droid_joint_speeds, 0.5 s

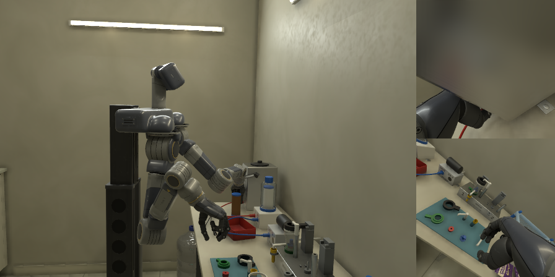R joints 107 13 -43 130 51 -115 -40, 272 -370 193, 1 0 -100, 99 16 1, 23, tips 15 28 124, 24 66 126, 7 66 125, -10 40 66, -21 40 59. L joints -12 49 85 78 -65 -52 36, 434 539 48, 10 1 -99, 8 -100 0, 9, tips 13 -36 123, 20 -60 125, 5 -60 124, -10 -43 56, -22 -42 51. Torso joints 594. Base. Camera 274 -1431 622, -2 99 -10, 100 2 2

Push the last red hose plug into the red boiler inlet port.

[0.00, 0.00, 0.00, 0.00, 0.00, 0.00, 0.00, 0.76, 0.000, 0.000, 0.000, 0.000, 0.000, 0.000, 0.000, 0.000, 0.000, 0.000, 0.000, 0.000, 0.000, 0.000, 0.000, 0.02, 0.02, -0.02, -0.04, -0.04, 0.00, 0.04, 1.00, 0.000, 0.000, 0.000, 0.000, 0.004, -0.002, 0.000, 0.000, 0.000, 0.000, 0.000, 0.000, 0.000, 0.000, 0.000, 0.000, 0.000, 0.000, 0.000]
